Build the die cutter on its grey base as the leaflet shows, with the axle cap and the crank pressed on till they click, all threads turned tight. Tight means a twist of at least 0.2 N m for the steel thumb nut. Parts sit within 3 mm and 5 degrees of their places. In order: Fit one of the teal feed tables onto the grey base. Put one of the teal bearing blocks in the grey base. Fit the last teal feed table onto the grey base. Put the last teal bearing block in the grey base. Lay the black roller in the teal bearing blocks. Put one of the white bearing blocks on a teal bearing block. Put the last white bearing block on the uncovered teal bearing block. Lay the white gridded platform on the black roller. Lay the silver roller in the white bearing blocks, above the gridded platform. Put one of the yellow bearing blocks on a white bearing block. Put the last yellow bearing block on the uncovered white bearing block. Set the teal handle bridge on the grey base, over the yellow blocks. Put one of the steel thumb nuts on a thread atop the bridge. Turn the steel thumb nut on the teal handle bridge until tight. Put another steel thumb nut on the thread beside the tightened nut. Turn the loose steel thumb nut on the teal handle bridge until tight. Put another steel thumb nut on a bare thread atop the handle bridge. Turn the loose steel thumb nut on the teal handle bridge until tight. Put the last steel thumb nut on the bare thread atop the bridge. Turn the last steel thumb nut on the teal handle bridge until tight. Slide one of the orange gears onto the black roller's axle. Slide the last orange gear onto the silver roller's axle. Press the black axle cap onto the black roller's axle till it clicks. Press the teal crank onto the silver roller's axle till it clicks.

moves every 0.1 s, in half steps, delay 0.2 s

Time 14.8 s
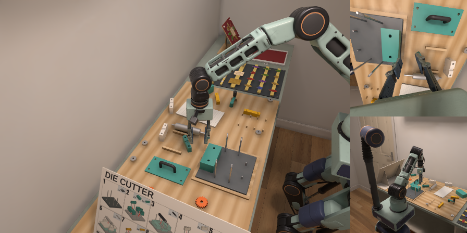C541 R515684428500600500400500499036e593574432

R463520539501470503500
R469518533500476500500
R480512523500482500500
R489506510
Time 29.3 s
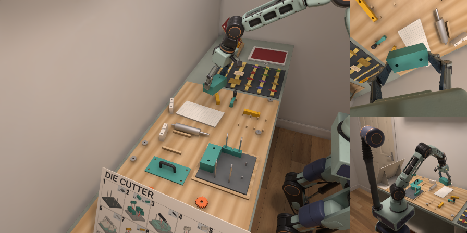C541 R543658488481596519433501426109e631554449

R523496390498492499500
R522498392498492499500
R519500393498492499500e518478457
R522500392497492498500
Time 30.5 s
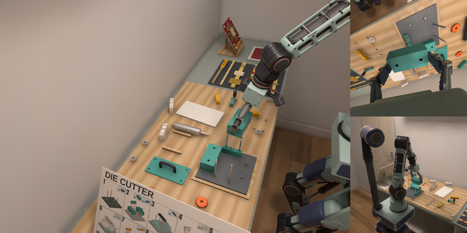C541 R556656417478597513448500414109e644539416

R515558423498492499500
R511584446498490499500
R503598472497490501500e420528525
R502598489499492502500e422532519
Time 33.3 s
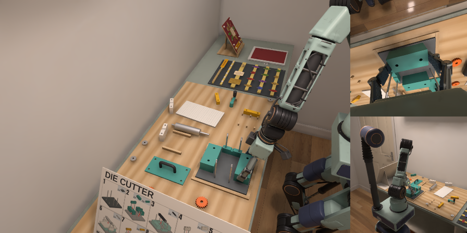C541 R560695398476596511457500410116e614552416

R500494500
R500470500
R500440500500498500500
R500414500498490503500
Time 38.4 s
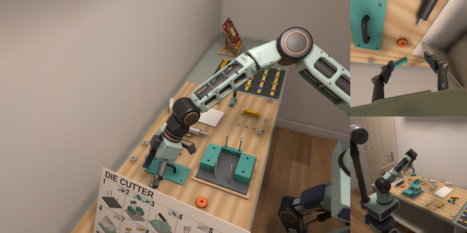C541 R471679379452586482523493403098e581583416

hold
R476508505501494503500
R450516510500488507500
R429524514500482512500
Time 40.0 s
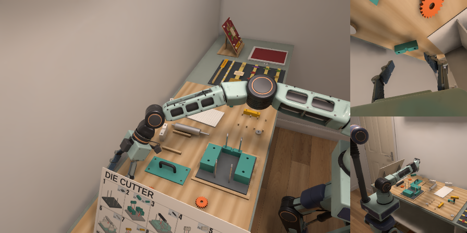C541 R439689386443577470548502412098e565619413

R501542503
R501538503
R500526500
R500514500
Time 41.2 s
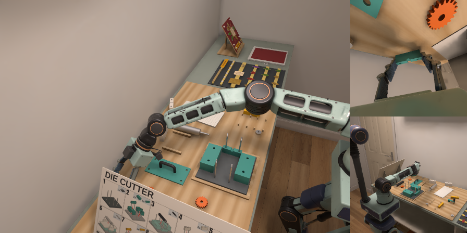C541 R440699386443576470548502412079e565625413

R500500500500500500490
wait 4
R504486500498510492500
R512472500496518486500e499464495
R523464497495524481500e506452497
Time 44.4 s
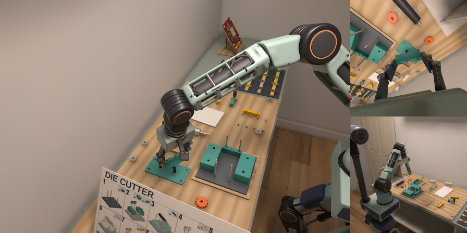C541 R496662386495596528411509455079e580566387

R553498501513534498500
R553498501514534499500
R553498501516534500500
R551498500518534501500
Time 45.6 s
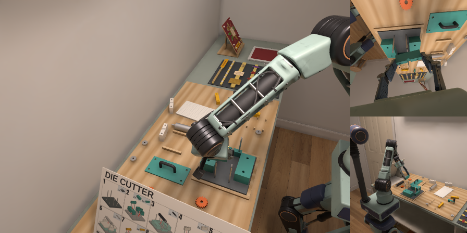C541 R531661387522580555405504532079e586558372

R522524502508512502500e488510500
R509524501504506500500
R503518499
hold
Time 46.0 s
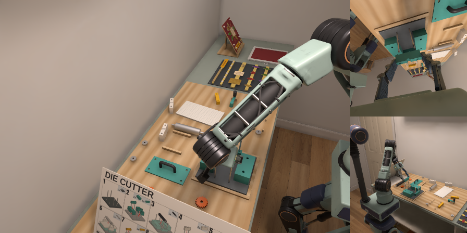C541 R536665387527576559410499543079e584560371

R500502500
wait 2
R499502502
R501504503
R501506503
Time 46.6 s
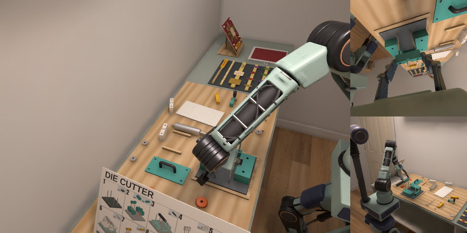C541 R536666387527576559410499543079e583561371

R499508502500498500500
R500510500
R500512500
R500514500
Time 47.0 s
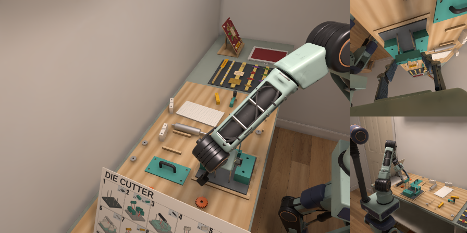C541 R536668387527576559409500542079e583561371

R498516499
R498518499
R500518500
R500512500
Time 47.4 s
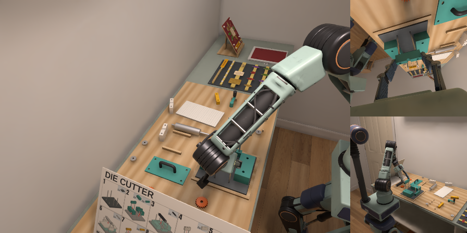C541 R536671387527576559409500542079e581563370

hold
hold
R502508504
R503506506
R505504508
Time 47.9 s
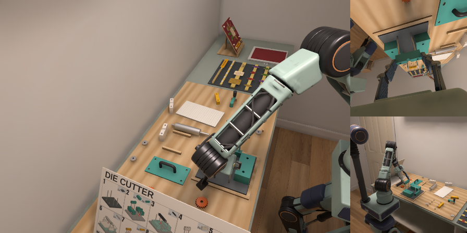C541 R536672387528576559409500542079e580563370

R502504504
R499504497
R498504492
hold
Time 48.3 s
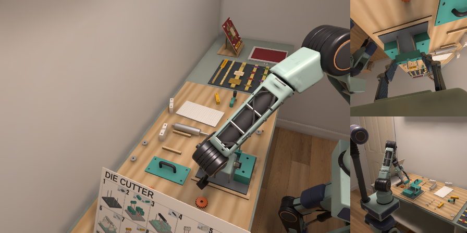C541 R536672387527576559409500542079e581563370

hold
R498500499
R501500503
R502504501
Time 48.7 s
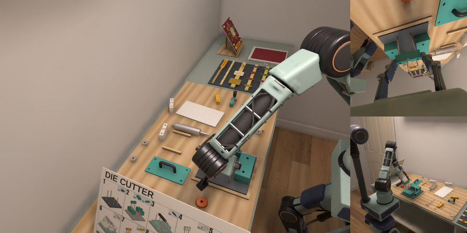C541 R536672387527576559409499542079e580563370

R500506500
R500504500
hold
hold
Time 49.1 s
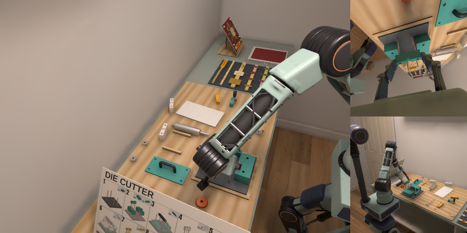C541 R536673387527576559409500542079e580563370

hold
R500526500
R500554500
R500568500
R500570500e467540501
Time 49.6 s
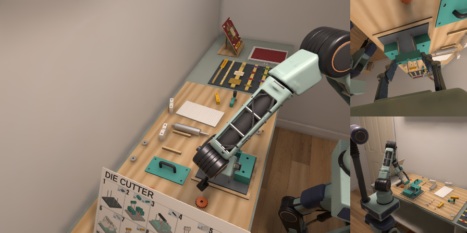C541 R536677387527576559409500542079e578566370

R500562500
R499554502
R500536500
R500520500
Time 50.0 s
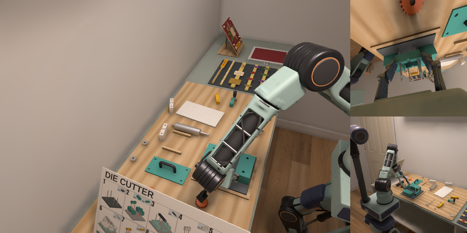C541 R536691387527576559409500542079e571574369

R500508500
hold
R500502500
hold
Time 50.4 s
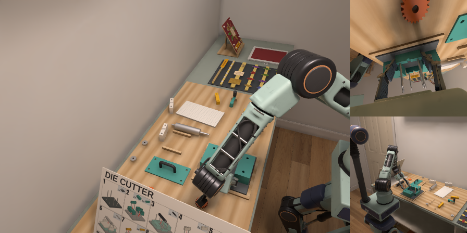C541 R536695387527576559409500542079e570576369

R500502500500500500514
hold
hold
hold
R500494500
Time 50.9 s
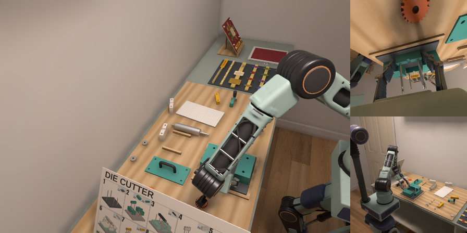C541 R536696387527576559409500542093e570576369

R500470500498498499500
R500444500495496497500
R500430500488486493500
R500426500481478489500
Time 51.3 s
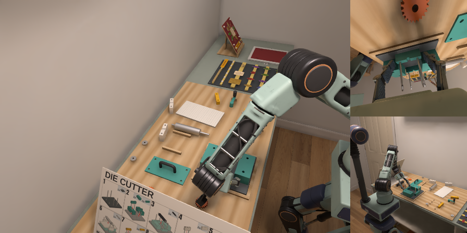C541 R536691387527577558409501541093e573572370

R501424498478474490500e553446536
R499424497477472489500
R500424500478470487500
R497424498479470488460
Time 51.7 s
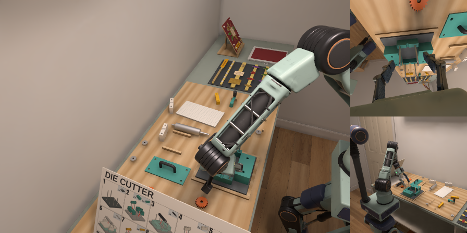C541 R536675387523583551404512524093e585560377

R490428489480472491460
R481432482479470492460
R469444470479470492500
R458458461481470493500
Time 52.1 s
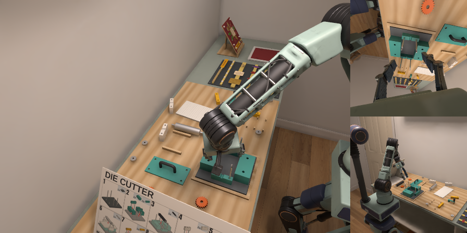C541 R535658385519589542402521499073e595552380

R450478452481468493500
R447494448482468494500
R445510447481468496500e460530509
R446524450481466496500e458534512
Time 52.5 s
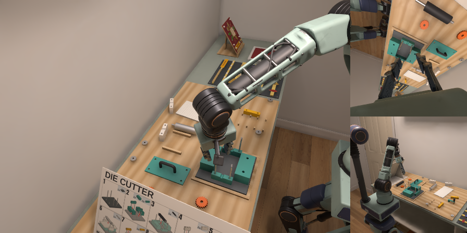C541 R525651376514594532407524472050e592554380

R451538457482466499500e461534512
R458550461483468502500
R466560466483468502500
R471564474483466502500
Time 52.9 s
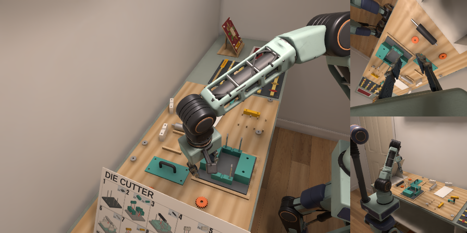C541 R514657366510597523418521447050e583562383

R477570480483466502500
R481570482484466504500
R481572482484466504500
R481570482484466504500e477538531
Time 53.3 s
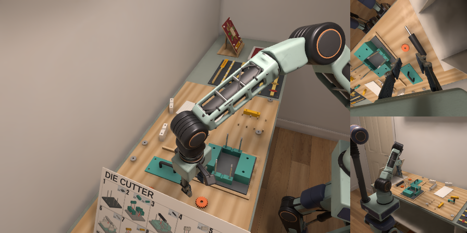C541 R508671360505599512434513426050e577569387

R483562485485470505500e480536530
R488550488490476506500e484528523
R492526493495488504500
hold
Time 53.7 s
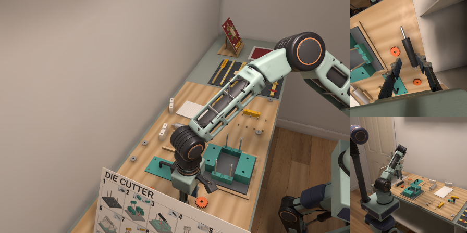C541 R504686357500600502454502411050e573577392

hold
hold
hold
R504520500498498499494
R506542501
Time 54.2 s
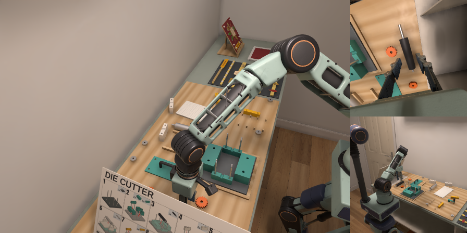C541 R504688356499600501457500410050e573577393

R503552502
R500546500
R500532500
R500516500
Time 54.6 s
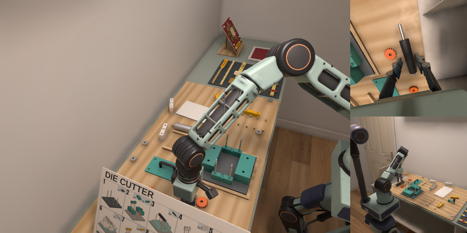C541 R504697357500600500458500409044e570581393

hold
hold
R500500500500500500460
R500500500500500500460
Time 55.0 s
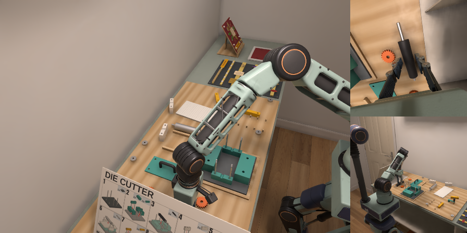C541 R504700357500600500458500409044e569582393

R500500500500500500460
R500500500500500500466
hold
hold
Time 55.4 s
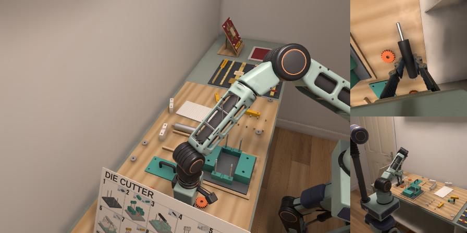C541 R504700356499600500458500409031e569582393

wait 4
R501500503
hold
hold
R505478508502490501500
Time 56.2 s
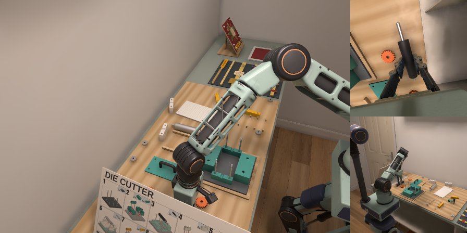C541 R504700356499600500458500409031e569582393

R510454515503478499500
R515428523500470500500
R524418530500464500500e543460537
R529418538500462500500
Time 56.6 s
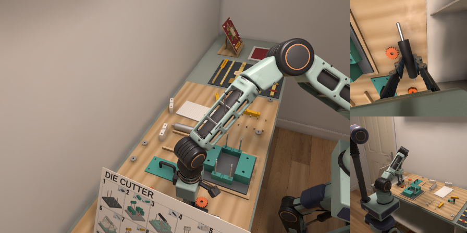C541 R506692360500600501471501404031e573577395

R529424541500462500500
R529428541500462500500
R532430544501462498500
R534436548501464498500
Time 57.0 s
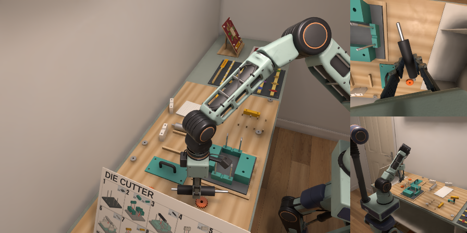C541 R513676368499600501500501400031e585568403

R538444553500464500500
R543456560500462500500e558478539
R547468562501462498500
R546484567501462498500
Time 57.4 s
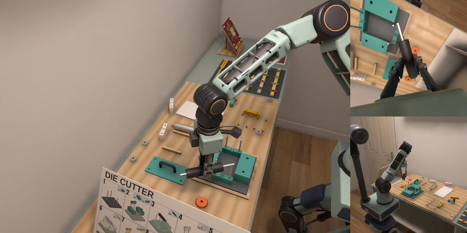C541 R521665380499600501528501404031e597562411

R548496568500464500500
R550504569500464500500
R550508569501462498500e550506541
R549512566501462498500e549510543
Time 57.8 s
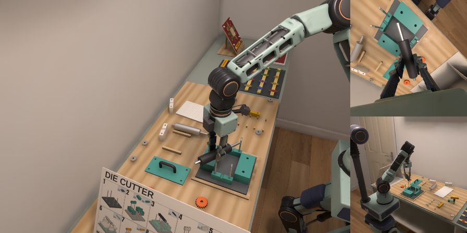C541 R532664395499600501554501416031e610559418

R548516565499462497500e548510537
R548526556501462498500e541512536
R543540542500464500500e531518534
R524552510500464500500
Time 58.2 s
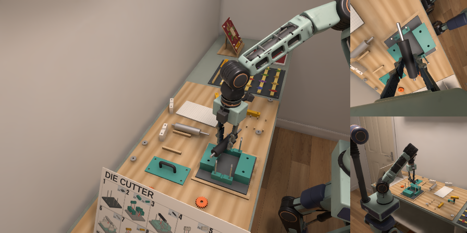C541 R543669409500600501576501435031e620562427

R509558480501466498500
R498554471501476498500
R496544479500486500500
R500528493
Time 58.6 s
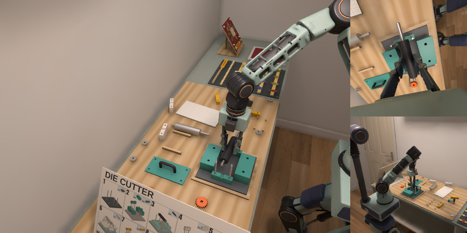C541 R546682407500600501589500455031e617567432

R501512498
R500500500
hold
hold
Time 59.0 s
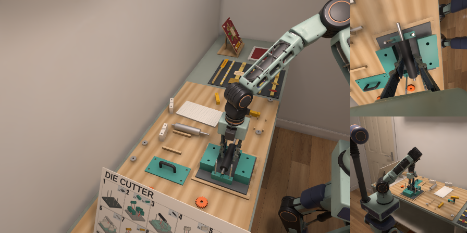C541 R546687406500600501590500457031e615569433

hold
R499498497
R499500495
R499500495
R501500498
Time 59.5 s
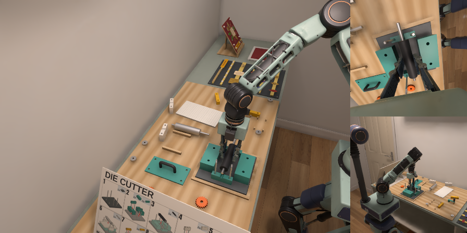C541 R545687406500600501590500457031e614570432

R500502500
R500502500
R500502500
R502504501
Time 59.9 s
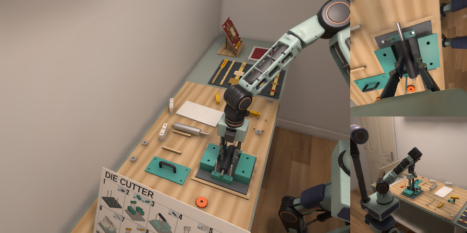C541 R545689406500600501590500457031e613570433

R502508501
R500512500e495514509
R501512498e495514509
R501510498e495508504
